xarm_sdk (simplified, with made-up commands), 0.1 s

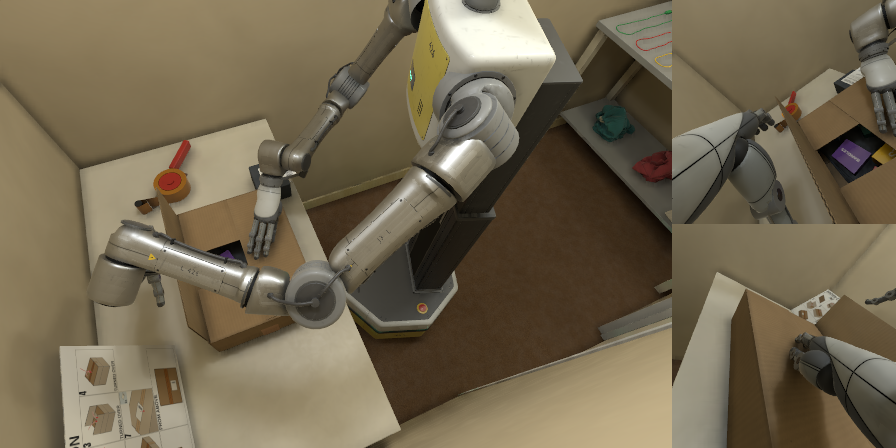R 498 108 867, 4 13 -99, 27 95 14, 37, tips 31 107 98, 29 155 104, 4 165 110, -19 156 106. L 735 302 1056, -1 -2 -100, -36 93 -1, 104, tips 6 39 114, 25 -142 111, 6 -143 112, -12 -143 108. Base. Camera 365 670 1886, -5 -49 -87, -100 6 2
right.set_servo_cartesian([497.7, 108.5, 867.0, 172.0, 0.0, 164.2])
right.set_gripper_position(306)
right.move_thumb(31.0, 106.5, 98.4)
right.move_index(28.6, 154.6, 104.3)
right.move_middle(4.3, 165.4, 110.3)
right.move_ring(-18.8, 156.0, 105.7)
left.set_servo_cartesian([734.6, 301.6, 1056.1, -179.3, -0.8, -159.1])
left.set_gripper_position(850)
left.move_thumb(5.7, 39.4, 114.5)
left.move_index(24.9, -142.3, 111.4)
left.move_middle(6.4, -143.0, 112.3)
left.move_ring(-11.7, -143.1, 108.1)
base.move(0.0, 0.0, 0.0)

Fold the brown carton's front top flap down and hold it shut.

right.set_servo_cartesian([496.5, 107.1, 862.2, 173.0, 0.1, 164.3])
right.set_gripper_position(378)
right.move_thumb(28.1, 96.9, 109.6)
right.move_index(28.8, 154.7, 104.7)
right.move_middle(4.2, 161.6, 113.7)
right.move_ring(-18.8, 155.8, 106.1)
left.set_servo_cartesian([736.8, 306.5, 1017.1, -179.7, -0.1, -158.9])
left.set_gripper_position(849)
left.move_thumb(5.7, 39.8, 114.2)
left.move_index(24.9, -142.0, 111.8)
left.move_middle(6.4, -142.1, 112.1)
left.move_ring(-11.7, -142.6, 108.6)
base.move(0.1, 0.0, 0.0)
